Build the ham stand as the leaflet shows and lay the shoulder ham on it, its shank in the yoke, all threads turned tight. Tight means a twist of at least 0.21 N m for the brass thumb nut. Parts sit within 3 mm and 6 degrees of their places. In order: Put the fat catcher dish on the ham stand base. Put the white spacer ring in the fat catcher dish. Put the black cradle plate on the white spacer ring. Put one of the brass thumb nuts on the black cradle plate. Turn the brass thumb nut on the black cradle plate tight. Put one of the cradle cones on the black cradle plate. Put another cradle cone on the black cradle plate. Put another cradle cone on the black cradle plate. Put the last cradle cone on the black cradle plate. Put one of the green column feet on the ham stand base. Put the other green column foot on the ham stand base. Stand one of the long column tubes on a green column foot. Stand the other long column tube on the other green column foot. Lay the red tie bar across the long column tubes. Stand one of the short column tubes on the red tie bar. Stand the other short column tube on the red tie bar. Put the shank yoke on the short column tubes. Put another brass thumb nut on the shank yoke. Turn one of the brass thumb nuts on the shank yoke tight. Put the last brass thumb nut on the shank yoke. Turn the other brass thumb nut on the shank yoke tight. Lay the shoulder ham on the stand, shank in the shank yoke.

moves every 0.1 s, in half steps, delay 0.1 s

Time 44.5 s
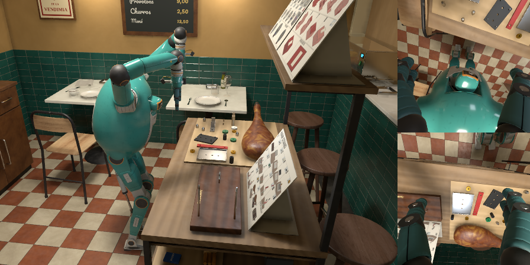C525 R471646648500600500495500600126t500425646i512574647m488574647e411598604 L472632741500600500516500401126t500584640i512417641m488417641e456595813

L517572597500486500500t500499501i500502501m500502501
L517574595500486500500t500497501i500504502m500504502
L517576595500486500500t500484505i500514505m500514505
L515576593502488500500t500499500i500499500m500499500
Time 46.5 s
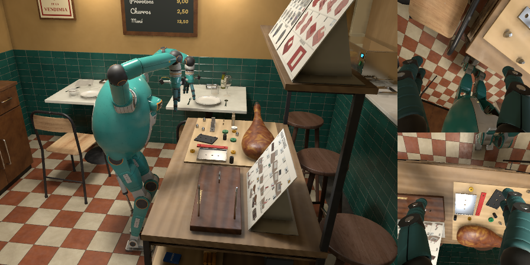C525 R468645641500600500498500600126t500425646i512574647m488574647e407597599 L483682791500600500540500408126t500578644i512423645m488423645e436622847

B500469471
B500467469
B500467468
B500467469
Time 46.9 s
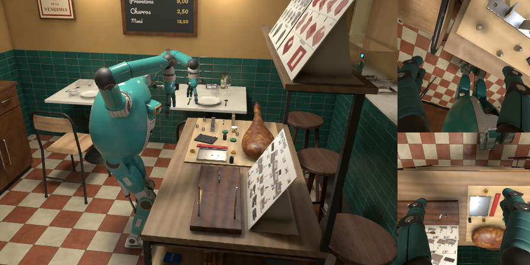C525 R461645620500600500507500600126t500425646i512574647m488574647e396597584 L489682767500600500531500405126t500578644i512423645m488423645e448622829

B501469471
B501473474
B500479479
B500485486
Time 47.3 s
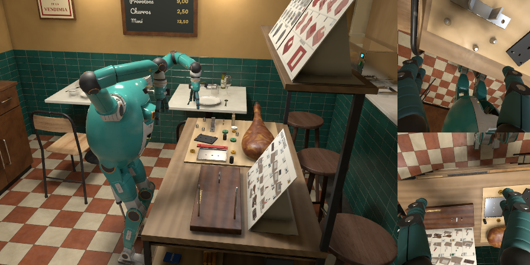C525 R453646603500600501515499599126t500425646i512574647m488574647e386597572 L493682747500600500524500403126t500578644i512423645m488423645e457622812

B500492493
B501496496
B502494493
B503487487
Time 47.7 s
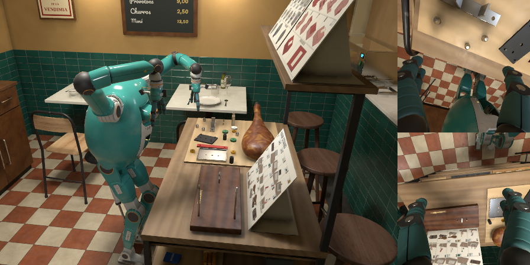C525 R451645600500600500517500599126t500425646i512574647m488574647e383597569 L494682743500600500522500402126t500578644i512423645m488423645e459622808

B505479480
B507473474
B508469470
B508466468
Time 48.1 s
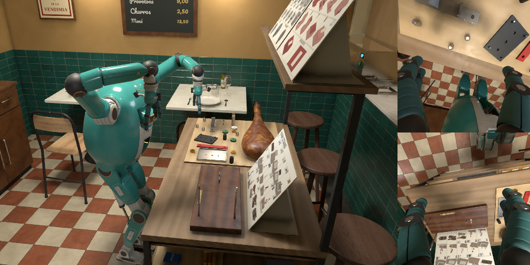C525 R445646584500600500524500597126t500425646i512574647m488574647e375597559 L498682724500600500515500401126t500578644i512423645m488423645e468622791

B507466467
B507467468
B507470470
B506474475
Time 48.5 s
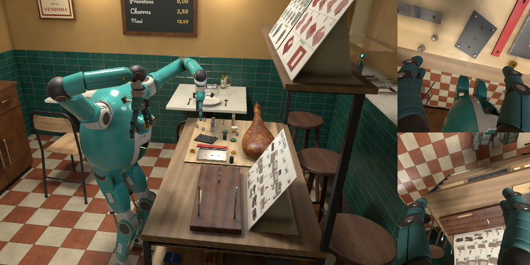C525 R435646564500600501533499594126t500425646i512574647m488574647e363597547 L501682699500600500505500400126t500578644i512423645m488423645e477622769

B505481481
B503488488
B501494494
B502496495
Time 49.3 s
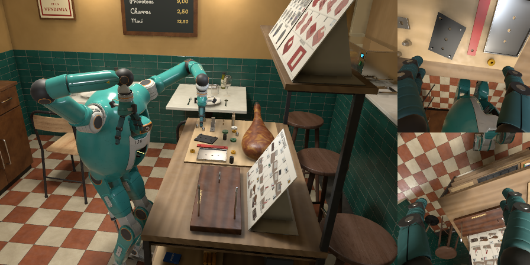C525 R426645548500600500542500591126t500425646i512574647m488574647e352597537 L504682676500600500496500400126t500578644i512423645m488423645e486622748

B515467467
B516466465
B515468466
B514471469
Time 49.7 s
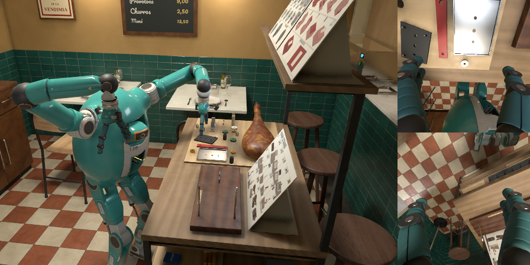C525 R415646529500600500551500586126t500425646i512574647m488574647e341597526 L505682648500600500486500401126t500578644i512423645m488423645e495622722

B512475474
B509481480
B506488487
hold
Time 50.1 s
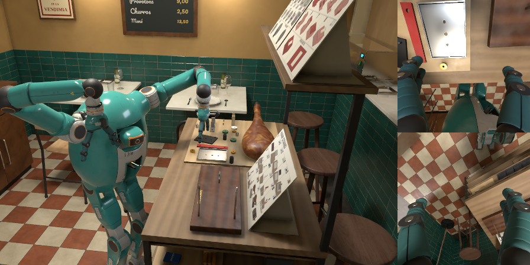C525 R407646518500600501556499583126t500425646i512574647m488574647e333597519 L505682631500600500480500402126t500578644i512423645m488423645e500622705

hold
hold
hold
hold
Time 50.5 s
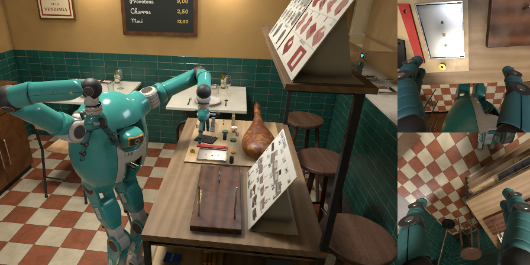C525 R407645519500600500556500583126t500425646i512574647m488574647e333597520 L505682632500600500480500402126t500578644i512423645m488423645e500622706

hold
hold
hold
L517516515500496500500
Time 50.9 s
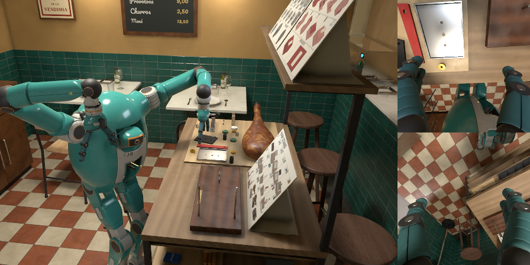C525 R407645518500600500556500583126t500425646i512574647m488574647e333597519 L505682632500600500480500402126t500578644i512423645m488423645e500622705

L536534530500494500500
L552554545500490500500
L559564549500490500500
L552560543500492500500
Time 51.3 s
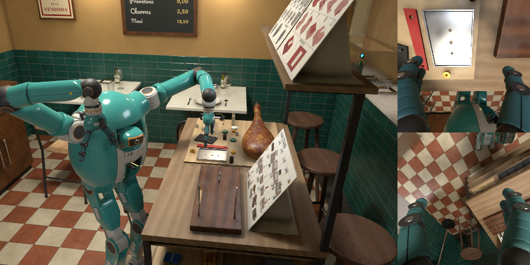C525 R407645518500600500556500583126t500425646i512574647m488574647e333597519 L515692640500600500486500401126t500578644i512423645m488423645e497626711

L536544530500494500500
L517524515
L506508504500498498500
hold
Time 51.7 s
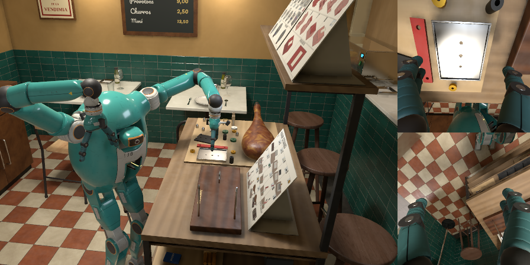C525 R407645518500600500556500583126t500425646i512574647m488574647e333597519 L520698644500600500489500401126t500578644i512423645m488423645e497627713

hold
L498518502
L496538506
L496556508
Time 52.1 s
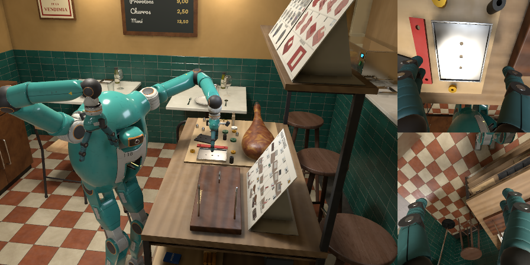C525 R407645518500600500556500583126t500425646i512574647m488574647e333597519 L519702645500600500489500401126t500578644i512423645m488423645e497628713

L496562508
L496558506
L496548504
L498536502e507506490
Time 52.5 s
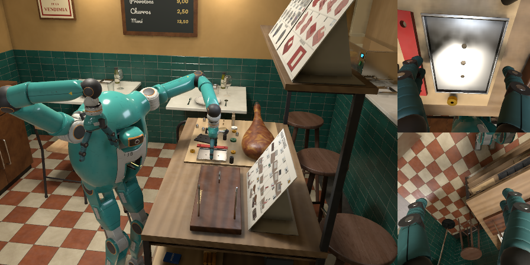C525 R407645518500600500556500583126t500425646i512574647m488574647e333597519 L519714646500600500489500401126t500578644i512423645m488423645e498632713

L500522500
L502510500
L500504500
hold
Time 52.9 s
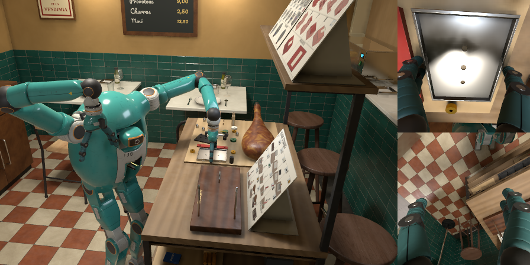C525 R407645518500600500556500583126t500425646i512574647m488574647e333597519 L519717646500600500489500401126t500578644i512423645m488423645e499632712

hold
Lt500491502i500504502m500504502
hold
Li500504501m500504501
Lt500500501i500505501m500505501
Li500499500m500499500
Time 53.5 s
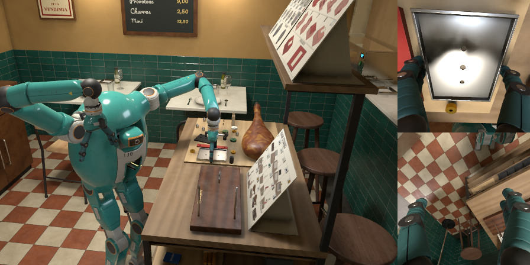C525 R407645518500600500556500583126t500425646i512574647m488574647e333597519 L519717646500600500489500401126t500572645i512426646m488426646e499632712

Lt500490503i500505502m500505502
Lt500478505i500513505m500513505
Lt500471505i500521506m500521506
hold
Lt500473503i500522506m500522506
L500494502
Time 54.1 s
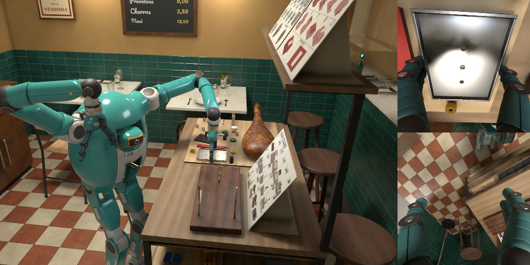C525 R407646518500600500556500583126t500425646i512574647m488574647e333597519 L519717646500600500489500401125t500569647i512427647m488427647e499632712

L500478502
L499456490500508500500
L493436474500520500500
L487432449500538500500
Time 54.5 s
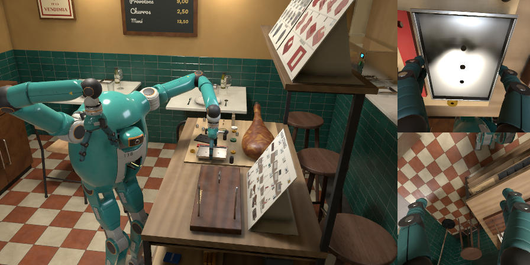C525 R407645518500600500556500583126t500425646i512574647m488574647e333597519 L518709644500600500482500402125t500569646i512427647m488427647e498630712

L480444427500558500500
L475460414500570500500
L473470410500572500500e534498424
L473474410500572500500e530496420
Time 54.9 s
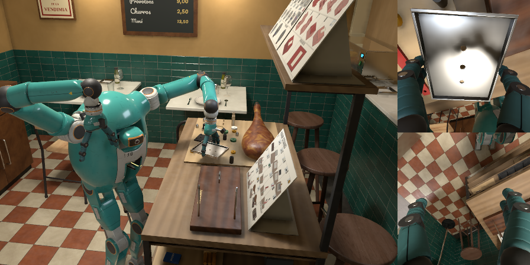C525 R407645518500600500556500583126t500425646i512574647m488574647e333597519 L513700627500600500439500421125t500569646i512427647m488427647e505629699

L475476410500572500500e527500417
L475478410498574500500e523504415
L473482410498574500500e517502413
L475492412500570500500
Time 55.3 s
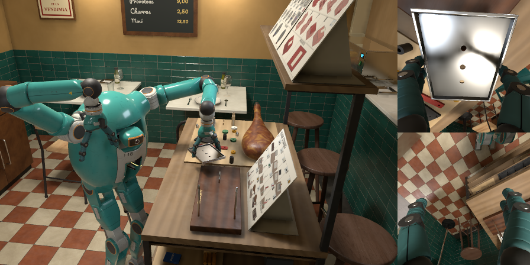C525 R407646518500600500556500583126t500425646i512574647m488574647e333597519 L508695607500600500406500465125t500569646i512427647m488427647e510630681

L477500417498566500500
L480518433500556500500
L487526453498540498500
L492522471498522500500
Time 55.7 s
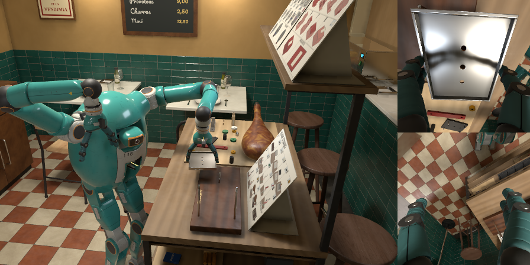C525 R407646518500600500556500583126t500425646i512574647m488574647e333597520 L504698592500600500400500505125t500569646i512427647m488427647e511633666

L497510490500508500500
hold
L500500500
hold
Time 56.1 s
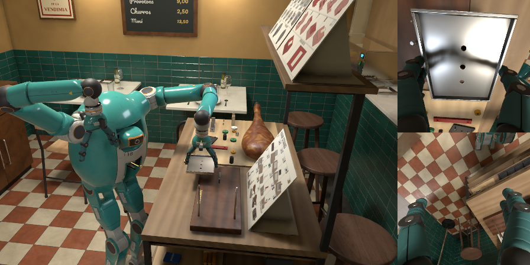C525 R407645518500600500556500583126t500425646i512574647m488574647e333597520 L504700591500600500400500509125t500569646i512427647m488427647e511634664

L508500496
L525498487
L541498478
L556500471
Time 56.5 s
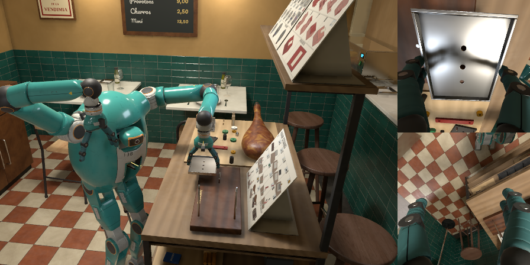C525 R407645518500600500556500583126t500425646i512574647m488574647e333597520 L509700588500600500400500509125t500569646i512427647m488427647e511635662

L562502469
L564500467
L556500471
L543498476
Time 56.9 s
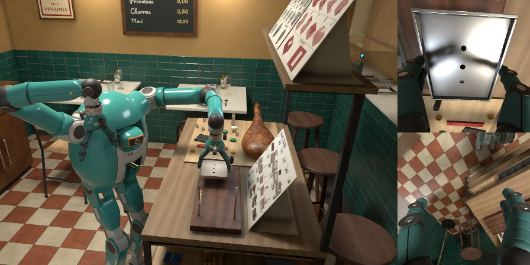C525 R407645518500600500556500583126t500425646i512574647m488574647e333597520 L522700582499600500400499509125t500569646i512427647m488427647e511637655

L527500487
L512504495
L502510498
L498512500
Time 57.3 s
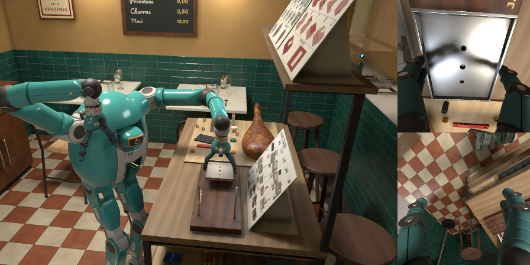C525 R407645518500600500556500583126t500425646i512574647m488574647e333597520 L526702580500600500400500509125t500569646i512427647m488427647e510639652

L498516500
L500520500
L500524500
L500526500
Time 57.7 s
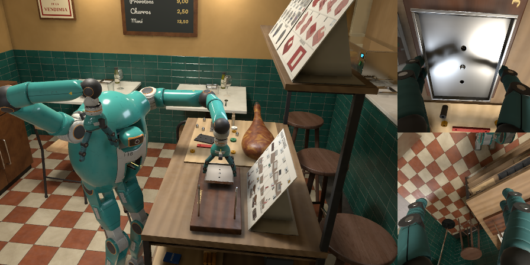C525 R407645518500600500556500583126t500425646i512574647m488574647e333597520 L525706580500600500400500509125t500569646i512427647m488427647e510641652

L500526500e500506496
L500524500
L500518500
hold
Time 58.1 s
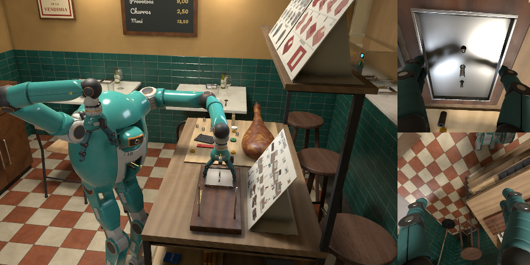C525 R407645518500600500556500583126t500425646i512574647m488574647e333597520 L526712580500600500400500509125t500569646i512427647m488427647e511643652

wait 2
L498500500t500480504i500516505m500516505
Lt500493502i500505502m500505502
Lt500501500i500499500m500499500
L500500500502500500500t500502500i500498499m500498499
Lt500503500i500497498m500497498
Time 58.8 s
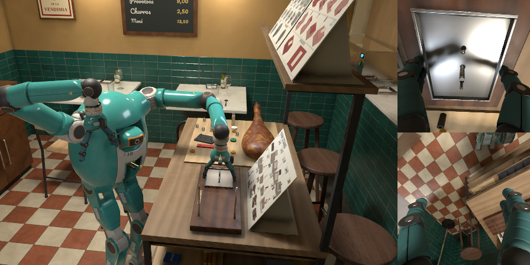C525 R407645518500600500556500583126t500425646i512574647m488574647e333597520 L525712580500600500400500509126t500571646i512425646m488425646e510643651

Lt500503500i500496498m500496498
Lt500508497i500496497m500496497
Lt500506497i500499499m500499499
Lt500504498
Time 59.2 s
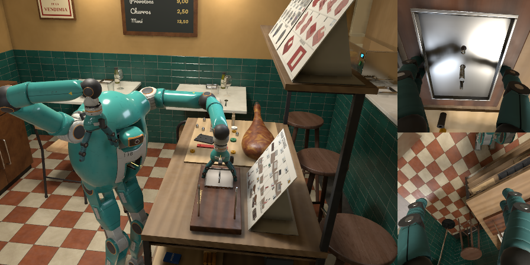C525 R407646518500600500556500583126t500425646i512574647m488574647e333597520 L525712580500600501400500509126t500577644i512422644m488422644e510643651

hold
L500496500
L500472500
L500446500
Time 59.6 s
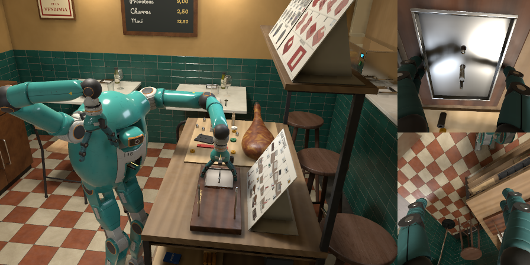C525 R407646518500600500556500583126t500425646i512574647m488574647e333597520 L525710580500600501400500509126t500579643i512422644m488422644e510642651

L500436500
L500444500
L500466500
hold
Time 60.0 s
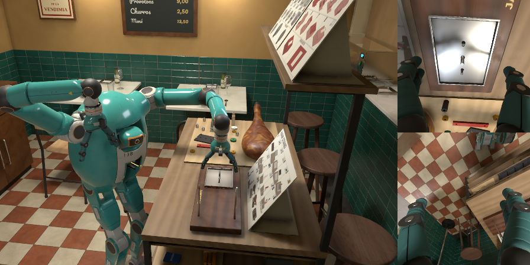C525 R407645518500600500556500583126t500425646i512574647m488574647e333597520 L525698580500600501400500509126t500579643i512422644m488422644e510636652

hold
hold
L507494526500486500500t500493503i500502502m500502502
L513492555500470500500t500485503i500510503m500510503
L521490589500454500500t500487502i500511503m500511503
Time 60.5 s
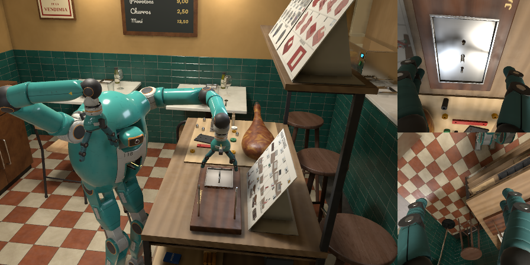C525 R407646518500600500556500583126t500425646i512574647m488574647e333597520 L526698584500600501400500502126t500576645i512423645m488423645e511635657

L524492611500444500500t500493500i500510501m500510501
L527494624500436500500t500493499i500512500m500512500
L527494626500434502500t500494500i500511500m500511500e488480615
L529494628500434502500t500494500i500511500m500511500
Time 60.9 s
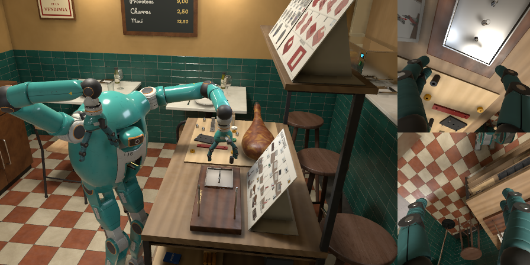C525 R407645518500600500556500583126t500425646i512574647m488574647e333597519 L531696608500600500408501460107t500563646i512438647m488438647e510632681

L529494628500434500500t500495500i500511500m500511500
L527494628500434500500t500495500i500511500m500511500
L527494628502434500500t500493500i500511500m500511500
L529494628502434502500t500492500i500512500m500512500
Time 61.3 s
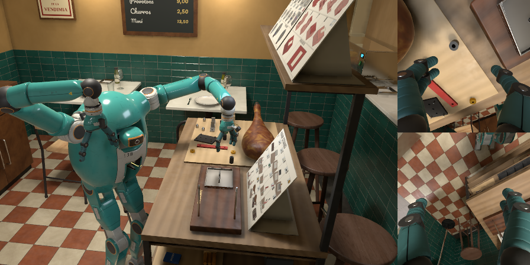C525 R407645518500600500556500583126t500425646i512574647m488574647e333597519 L537695635500600500439500421088t500556646i512451647m488451647e503629704

L529494626500434502500t500491500i500512500m500512500
L529494628500434500500t500491500i500512500m500512500
L529494628502434500500t500491500i500505500m500505500
L529494628502434500500t500492500i500505500m500505500
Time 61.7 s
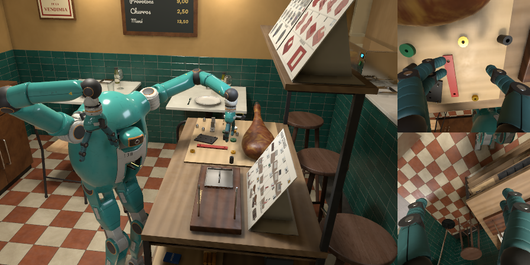C525 R407645518500600500556500583126t500425646i512574647m488574647e333597519 L542693663500600500484500401064t500546646i512465647m488465647e492627719

L527494628500434500500t500491500
L527496628500434500500t500498499i500503499m500503499
L529496628502434500500t500491498i500509498m500509498
L529498626502436500500t500498500i500501500m500501500
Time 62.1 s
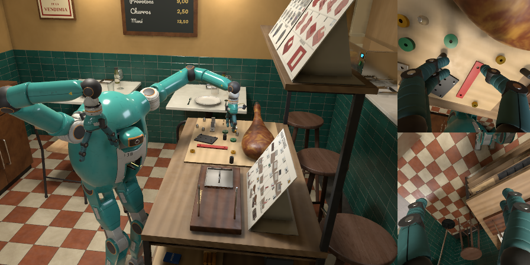C525 R407645518500600500556500583126t500425646i512574647m488574647e333597519 L548692691500600500533500406052t500538645i512469646m488469646e484625727

L527502626500436500500t500491499i500505499m500505499
L527510626500434500500t500499501i500496501m500496501
L527522624502436500500
L526542612502442500500
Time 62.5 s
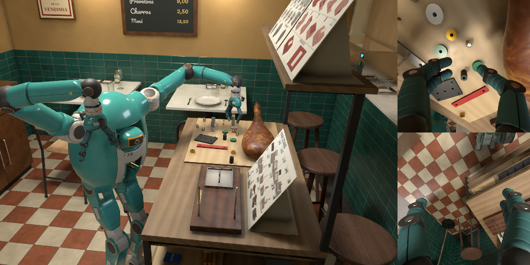C525 R407645518500600500556500583126t500425646i512574647m488574647e333597519 L554693718500600500574500433043t500532645i512471646m488471646e482626729

L521556597500450500500
L516554573500462498500
L511540549502476498500
L505522522502488498500
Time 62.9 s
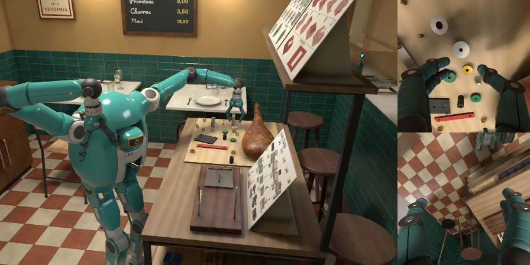C525 R407645518500600500556500583126t500425646i512574647m488574647e333597519 L558704737500600500592500461047t500533646i512468647m488469647e486630727

hold
L500500500
hold
L500504500
